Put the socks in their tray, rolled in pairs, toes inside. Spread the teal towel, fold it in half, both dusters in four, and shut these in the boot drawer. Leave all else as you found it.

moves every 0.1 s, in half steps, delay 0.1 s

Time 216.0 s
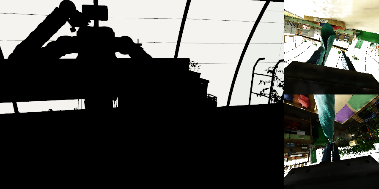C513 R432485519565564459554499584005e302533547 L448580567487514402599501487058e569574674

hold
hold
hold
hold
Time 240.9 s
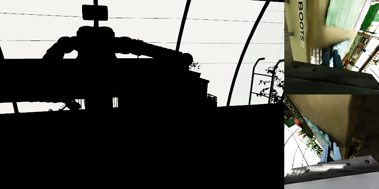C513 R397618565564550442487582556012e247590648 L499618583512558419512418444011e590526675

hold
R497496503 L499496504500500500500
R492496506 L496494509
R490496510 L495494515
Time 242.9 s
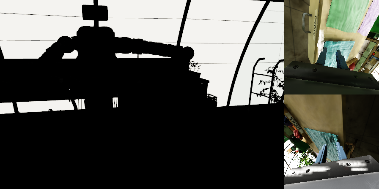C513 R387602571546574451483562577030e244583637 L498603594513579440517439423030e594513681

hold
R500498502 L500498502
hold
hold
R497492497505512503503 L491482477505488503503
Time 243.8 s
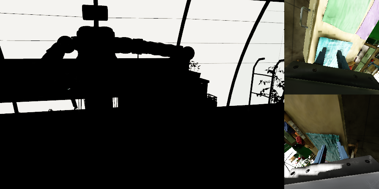C513 R387601569535580451494554584035e254592633 L494597584518584449532445423035e590512664

R497486495515530507504 L469466446515472505505
R497490495515530505500 L467470445513472505500
R497492493515532505503 L463476445513472507500
R497494493515530507500 L461484444513472507500
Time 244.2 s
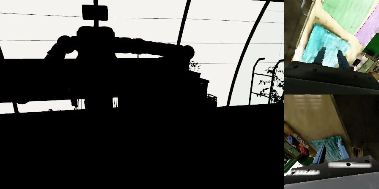C513 R387599568522586454509546589039e263598629 L489592573523589460548454425040e585510648

R499496496515530507500 L459488444513470507500
R499498496516530504500 L457494443510472508500e455504418
R501500496515530499500 L453496444506474510503
R502498498513530497500 L446498441504472509500
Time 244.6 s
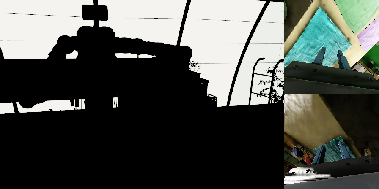C513 R387598566509591460527536589042e276605625 L481590561525593474565464433040e577511631

R504498499513530497500e544516485 L442498440504472509500
R505500497515528497500e531504470 L440500439504472509500
R507502497515528497500e501474443 L438500439504472509500
R506500499513530497500e478452423 L434502438504472511500
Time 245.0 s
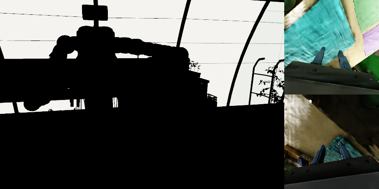C513 R388599565503595470549525583042e284608620 L468590546523596483581472449043e563516612

R504498499513530497500e475444421 L432500437504472511500
R506500501515528497500e484452433 L435502444504472509500
R508498502515530497500e492458443 L433500444504472509500
R508500500515530497500e498468454 L434502446504474511500
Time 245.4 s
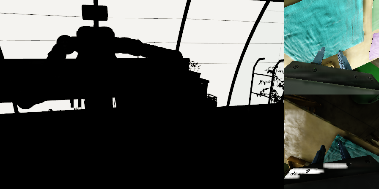C513 R389599564499598478565517574042e281599608 L455591534519598490591479465043e553519602

R510500502515528495500e501476461 L436502449504472511500
R510500502513528495500e503482470 L439502451504472511500
R508500502513528497500e505486477 L443502454504474509500
R510502502511524496500e501482478 L444508457503478507500
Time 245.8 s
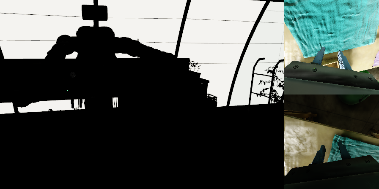C513 R391600564498599490581507558042e280593599 L440592521512599498598488486043e537524590

R510506502507520495500e493478476 L446512457499480504500
R510510502505520495500e489474477 L444520457497482503500
R510512502505520495500e488474479 L442526458497484503500
R510514500505518495500e488474481 L444532459500484502500
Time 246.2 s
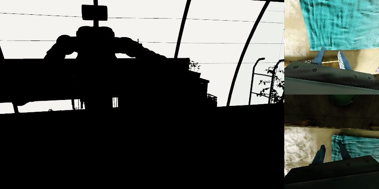C513 R393602564500600495589502546042e278589596 L429595512509600500600491499043e527527585

R510518500505518495500e488476481 L445536461500484502500
R510520502505518495500e487476483 L453536465498484502500
R510520502503518495500e489474483 L459536472497482503500
R509520504503518495500e489476487 L468534480499482504500
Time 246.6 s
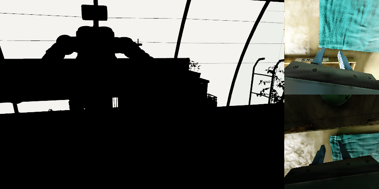C513 R395607564503600499595497532042e274582592 L417604503508600501599492513043e511534579

R507520504505518495500e495492497 L476532488499486504500
R505522503 L483530494498490502500
R505526503 L490530498
R503526503 L494528501
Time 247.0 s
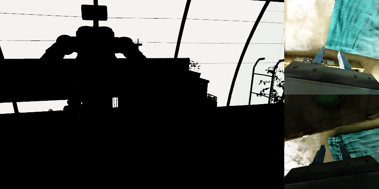C513 R396611564506600502597494522042e273582592 L412611500506600502597494522043e506538578

R503528503 L494526501
R503526503 L496524501
R502522502 L498520502
R502516502 L499516504
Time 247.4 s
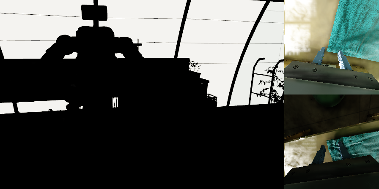C513 R396618564506600502597494522042e273584594 L410617500506600501597494522043e504541578

R502512502 L501512504e484506496
R502510500 L502510502
R502510500 L502508500
R502508502 L502508502
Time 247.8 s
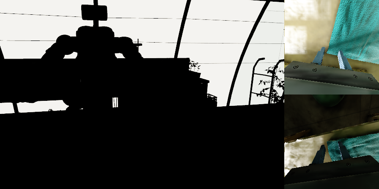C513 R396621564506600501597494522042e273584595 L410621500506600501597494522043e503542578

R501504504
R502502502 L502500502
R502502502
hold
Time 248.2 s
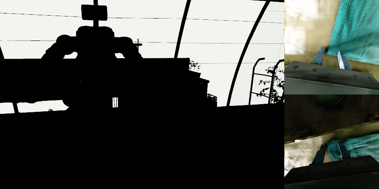C513 R396622564506600501597494522042e273585596 L410622500506600501597494522043e503543579

hold
R503502503500502500495 L503500503500500500494
R505502503500502500490 L507500504500500500489
R507502504500500500500 L509498504
R507502504500500500494 L507498504500500500494
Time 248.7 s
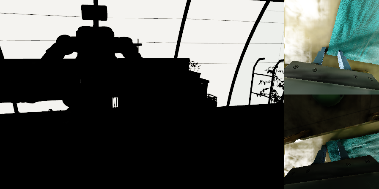C513 R397622564507600501597493521032e273585596 L410622500506600501597494522032e503543579

R509502506500500498500 L507500504500500498500
R507502506500500498496 L507500504501500496496
R507502506500500498500 L507500504
R507502504500500498494 L507500504500500498494
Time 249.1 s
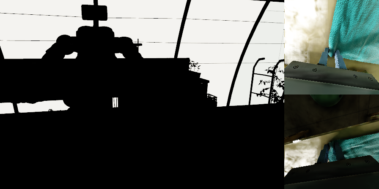C513 R398622564508600502597492521022e274586596 L412622500508600502597492522022e503542579

R509502504501500496500 L509500504501500496500
R509502504501500496492 L509500504501500496492
R511502507501500496492 L511500505501500496492
R513502507 L513502505
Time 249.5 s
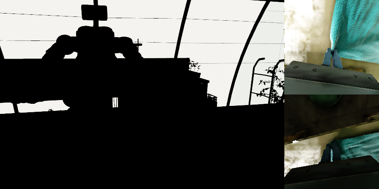C513 R399622565511599502597489521007e274586596 L413622500511599502597489522006e503542578

hold
R507502504 L507500504
hold
hold
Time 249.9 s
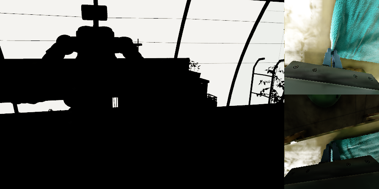C513 R401622565511599502597488521007e275587596 L414622501511599503597489522006e504542579

hold
R502494502499500504500 L502492502500500502500
R503486503499500506500 L503484503499500506500
R505480503499500506500 L507478504499500506495
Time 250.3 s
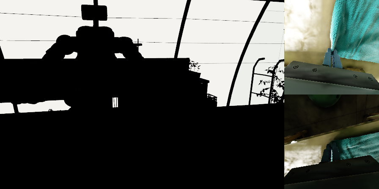C513 R401621565509600502597490521006e276587595 L415621500509600502597490522006e505542579

R507474506499500506495 L509474504499500506500
R509470506499500506500 L509470504499500506500
R511470505499498506500 L513468505499500506500e516490504
R513468505498500508500e527492471 L515466507498500508500
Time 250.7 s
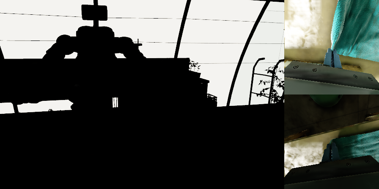C513 R403616565505600501597494522004e280586592 L417616501505600501597495522004e510540580

R517464506498500510500e529478455 L519464506498500510500
R523460507497500512500e534464440 L523460505498500510500
R529458507497500512500e540456431 L527456506497500512500
R535454508497500512500e547454429 L535454510497500512500
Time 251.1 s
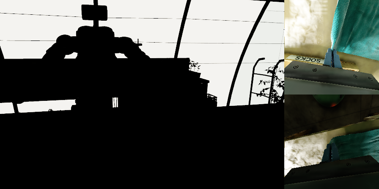C513 R407608566498600499598502522004e287580580 L421608502498600500598502522004e518537583

R537456510498500510500e550452431 L539458511497500512500
R540458513498500510500e556450435 L539458511497502512500
R541460511499500512500e559450438 L541460511497502512500
R542464512499500512500e565450439 L542464512497500512500
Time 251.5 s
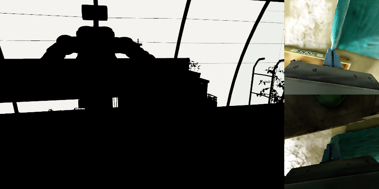C513 R414601568492600498597508522004e294572570 L428601503491600498597509521004e527536587

R546466513497500512500e567446439 L544466512497500512500
R550468513497500512500e571436438 L548468513497500512500
R555464512497500512500e578422436 L555464512497500512500
R556466515497500512500e582414438 L558468515497500512500
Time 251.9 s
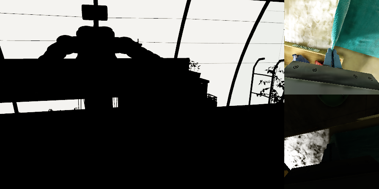C513 R426593570482598496596518521004e313556553 L440593506482598496596518521004e541534596

R558470515497500512500e585410443 L559470513497500512500
R560472516497500512500e592406449 L559472513497500512500
R560476516500500510500e592406457 L558478515497500512500
R556482515500500510500e590406465 L556482515497500512500
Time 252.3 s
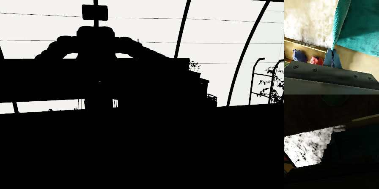C513 R437589573475597494594526521004e327541545 L451588508475597494595525521004e549533603

R554486514497500512500e592410474 L554488514497500512500
R552494514497500512500e590424483 L553494512497500512500
R552498514498500510500e590428490 L553498512497500512500
R550504513498500510500e591430496 L550504513497500512500
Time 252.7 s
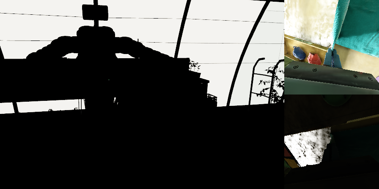C513 R449587576467594493592534521004e347522539 L463587511467594493592533520004e558533613

R549506511498500510500e594430503 L548506513497500512500
R550510513497500512500e598444510 L551510511497500512500
R552512514497500512500e595448513 L551514511497500512500
R548514513498500510500e586472517 L548514513497500512500
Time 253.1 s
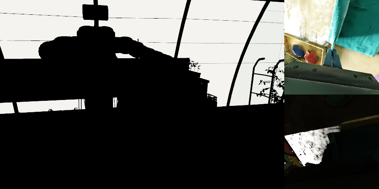C513 R460589578459591491589541520004e366507539 L475589513460591491589541520004e565535623

R547516511498500510500 L546516513497500512500
R542516512497500512500 L543514510498500510500
R540518513497500512500e580498526 L541518509498500510500
R539518511496500509500e582480529 L539518511497500512500
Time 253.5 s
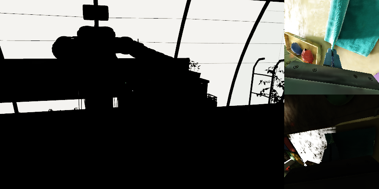C513 R470594580452587490585549519004e383504543 L485593515453588490585548519004e570538631

R541520511496500509500e573494529 L539522511497500512500
R539524511498500510500e567516530 L539524511498498510500
R537528510498500510500e563532531 L535528510498498508500
R533528507498500508500e555532529 L533528507498500510500
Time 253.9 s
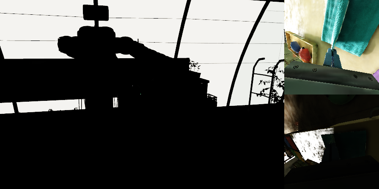C513 R479599582446583489581555518004e398502549 L494599517446584488581555518004e573541639

R531530509498500508500 L531530509498500510500
R527528508498500510500 L527528506496500509500
R523526507496498509500 L521524507496500509500
R519522506 L519522506
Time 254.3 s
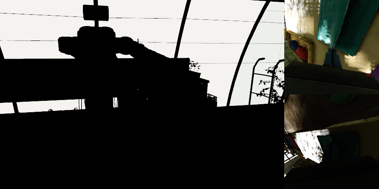C513 R487606584440579487577561517004e410508555 L501606518440579486577561517004e575545645

R515520505499500504500 L517522506499500504500
R513520505 L514518503
R511518505500500502500 L511516505500500502500
R511516505 L511514505500500502500
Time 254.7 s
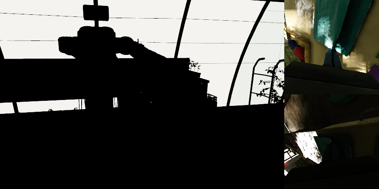C513 R490611584439578487576563517004e415512558 L505611519439578486576563517004e575547647

R509516504497500503500 L509516504499500504500e491510494
R505514503 L505514503
R503512503 L503510503
R500506502500500502500 L500504502500500502500
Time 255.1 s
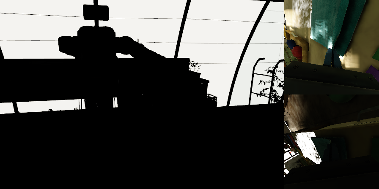C513 R492615585438577486575564516004e417515561 L507615520437577486575564517004e575548648

L498498500
hold
hold
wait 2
R497506505 L497506503
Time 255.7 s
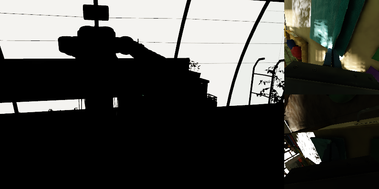C513 R492615585437576486575564516004e418515561 L507615520437576486574565517004e574548648

R494514509 L497516505
R494516509 L496516507
R494510507500498498510 L497510505500500498510
R497504505500498498504 L497502503500500498504
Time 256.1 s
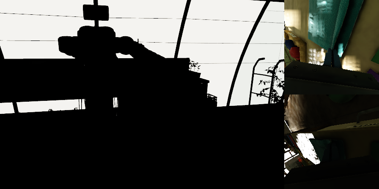C513 R492618586437576486575565516004e418517562 L506618520437576486574565517004e574550648

R498498502500500500506 L496496501500500500506
L498496502
R500494502
hold
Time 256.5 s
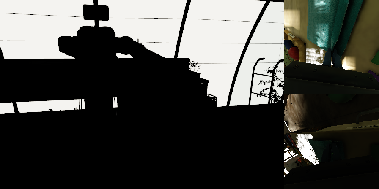C513 R492619586437577486575564517010e418518562 L506618520437577486575564517010e574550648

R498496502500500500505 L498494502500500500505
R498496502 L500494502
R500496502 L502494502
R505496503 L505496503
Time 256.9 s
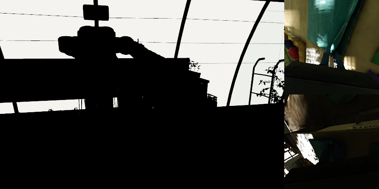C513 R492618586437577486575564517015e418518562 L507618521437577486575564517015e574550648

R511496505 L511496505
R519494506 L519494506
R525494508e530508523 L525494508
R527494508e533508526 L527494508
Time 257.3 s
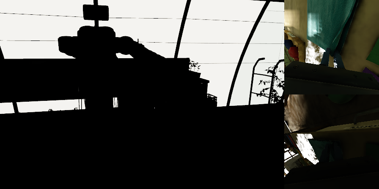C513 R495618587437577486575564517015e420518563 L509618521437577486575564517015e575549649

R527494508e529510525 L527494508
R523494507e527512525 L523492507
R517494506500500498505 L519492506500500498505
R513488505501500494500 L514486503499500494500
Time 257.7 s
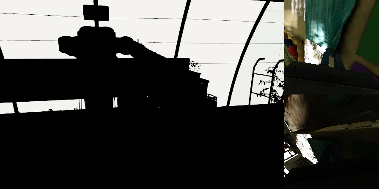C513 R501617588437577486575564517015e425518567 L516617523437577486575564517015e577548652

R509484504503500488508 L509482504501500488508
R507474504503500486500 L509474504503500486500
R507466504503500486504 L507468504503500486504
R507458504503500486500 L507458504504500484500
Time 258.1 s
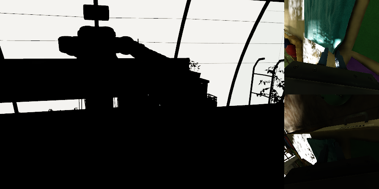C513 R504614589443581488579558518027e423515565 L519614523443581487580558518027e578544652

R505456503503500486503 L505454503504500484503
R503450503503500486500e487476487 L503446503503500486500e504472482
R502450500503500486500 L503448503503500488500
R502466502 L502464502502500492500
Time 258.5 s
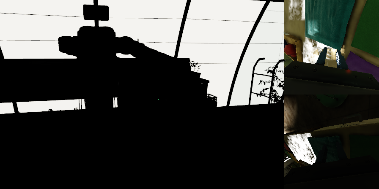C513 R505606589451586489584550519030e419511561 L520606524451587489585550519030e580538651

R499484504501500496500
hold
hold
hold
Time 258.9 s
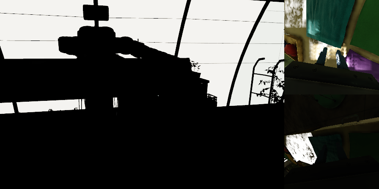C513 R506601589455588490586547520030e417508560 L521602524454588490586547519030e581536650

hold
R496496501 L495494503
L493494503
L496496501
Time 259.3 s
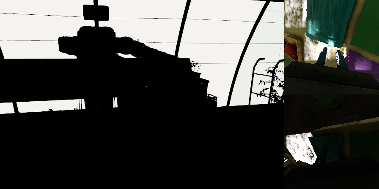C513 R506601589454588490586547520030e417508559 L520601524454588490586547519030e581536650

hold
hold
hold
R496512501502500490504 L497510503503500488504
R494526499504500480508 L495524503505500479508
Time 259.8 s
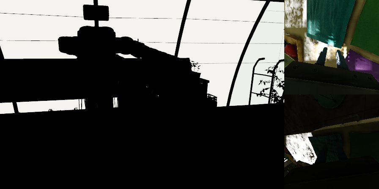C513 R506602589455589490586546520030e417508559 L520602524455589490586546519030e580536650

R493530496503500476500 L493530503506500475500
R494528499504502474504 L497528503506500475504
R498528502506502475500 L499524504506500475500
R498526502505500477500 L499524504505500477500
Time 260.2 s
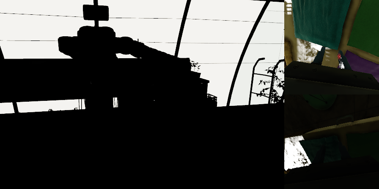C513 R505609589473596494594528521042e406514554 L520609524474596494594527521042e578536645

R498524502504500482500e474524490 L498524502504500482500
R496522501503500488500 L498522502503500488500
R496522501502500490500 L496520501502500490500e485506476
R496520501502500490500 L496518501502500490500
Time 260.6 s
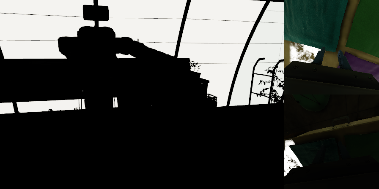C513 R505615589483599496596517521042e401518552 L520615524484599497596517522042e576537641

R496518501502500490500 L496518501500500490500
R497518503502500492500 L497518503502500492500
R498514502 L498514502501500496500
R498512502 L498512502
